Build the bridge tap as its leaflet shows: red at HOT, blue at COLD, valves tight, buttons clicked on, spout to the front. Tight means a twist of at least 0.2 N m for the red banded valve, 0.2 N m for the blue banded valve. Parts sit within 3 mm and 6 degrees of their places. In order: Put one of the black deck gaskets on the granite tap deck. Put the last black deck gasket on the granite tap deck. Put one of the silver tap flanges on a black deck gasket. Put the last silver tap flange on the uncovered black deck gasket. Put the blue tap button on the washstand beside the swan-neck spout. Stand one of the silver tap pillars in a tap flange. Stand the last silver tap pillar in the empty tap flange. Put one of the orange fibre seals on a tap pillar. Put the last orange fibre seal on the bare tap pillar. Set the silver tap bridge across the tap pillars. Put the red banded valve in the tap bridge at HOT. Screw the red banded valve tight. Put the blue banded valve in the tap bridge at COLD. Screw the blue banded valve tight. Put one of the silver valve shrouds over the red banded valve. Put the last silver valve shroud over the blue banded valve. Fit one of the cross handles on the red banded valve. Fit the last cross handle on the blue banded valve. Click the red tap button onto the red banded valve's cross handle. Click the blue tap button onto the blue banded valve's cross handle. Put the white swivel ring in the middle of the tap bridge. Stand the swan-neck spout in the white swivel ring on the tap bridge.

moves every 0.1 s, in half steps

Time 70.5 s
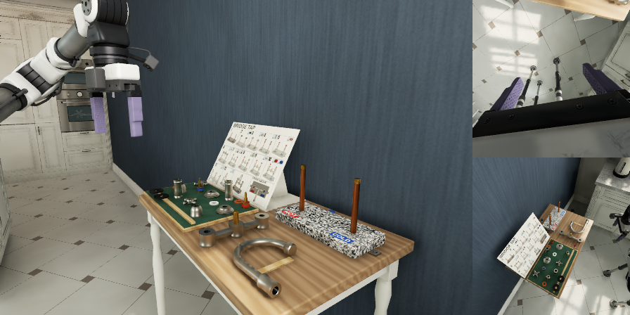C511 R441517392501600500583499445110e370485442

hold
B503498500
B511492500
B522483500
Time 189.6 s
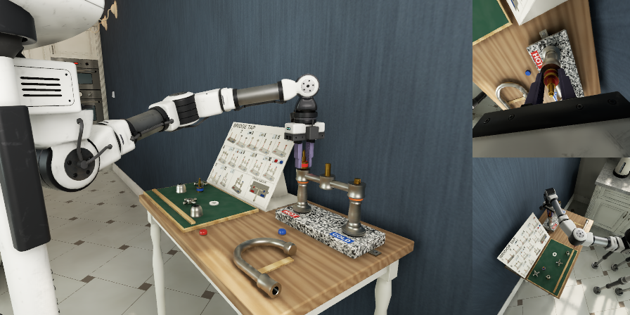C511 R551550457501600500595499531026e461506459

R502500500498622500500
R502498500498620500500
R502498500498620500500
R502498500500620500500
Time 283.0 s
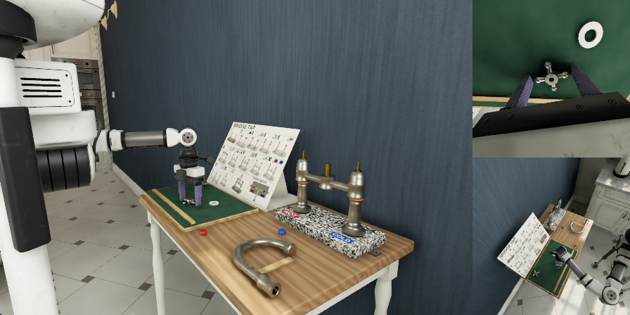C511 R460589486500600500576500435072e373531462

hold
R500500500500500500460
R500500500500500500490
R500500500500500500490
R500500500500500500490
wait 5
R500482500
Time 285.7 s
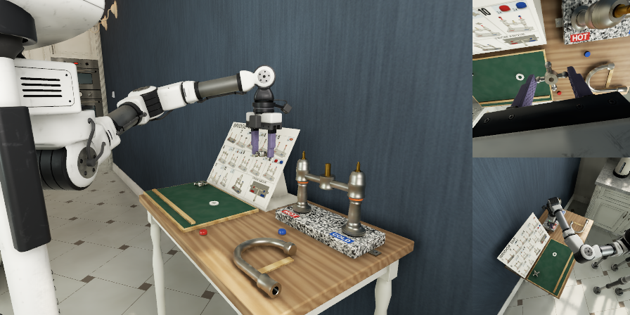C511 R524542465499600500562500421058e436501467

R604448469500510498500
R602452469500508500500
R598458470500508500500
R575476477502506500500
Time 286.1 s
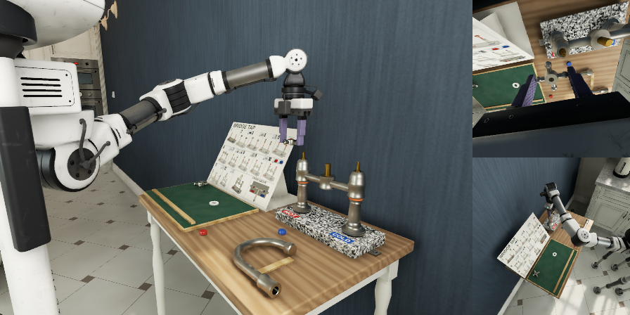C511 R545532458499600499557500418058e458497457

R550492486502504498500
R524502495
hold
R500502500
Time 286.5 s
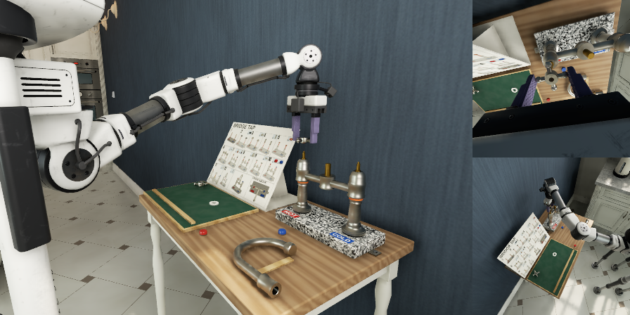C511 R551531456500600500555500417058e464497453

hold
hold
R500510502500502500500
R500522502
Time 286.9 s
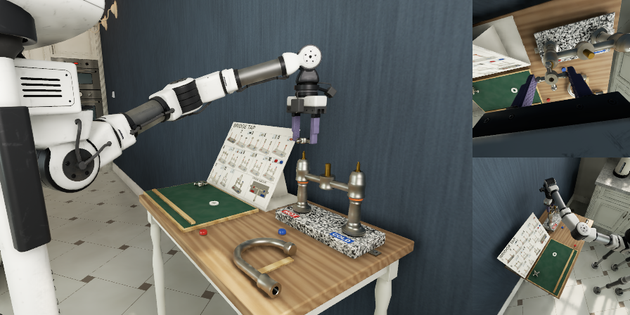C511 R551532456500600500555500417058e464497454

R500530502
R500530502
R500526500
R500522500
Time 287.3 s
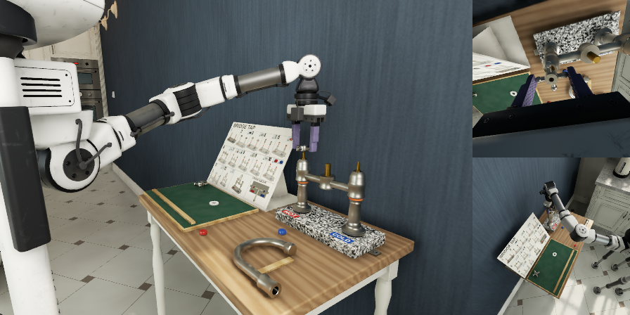C511 R551538457500600500555500416058e463500455

R500518500
R500516500
R500516500
R500514500502500500513
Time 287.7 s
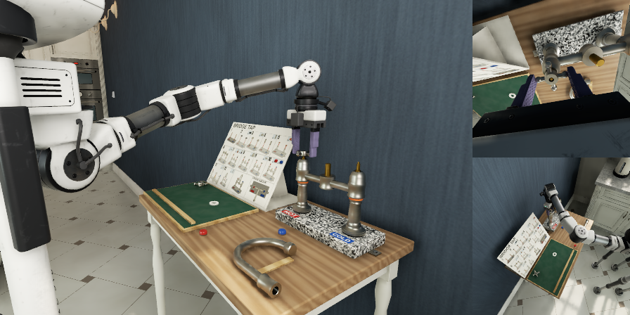C511 R552542457500600500555500416058e463502456

R500510500
hold
hold
hold
hold
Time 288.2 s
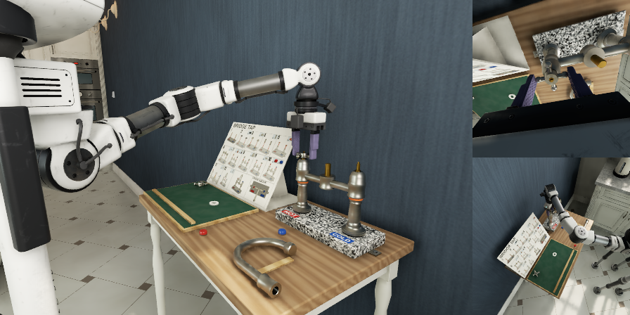C511 R552543457500600501555501416058e463502457

hold
hold
hold
hold
R500482500
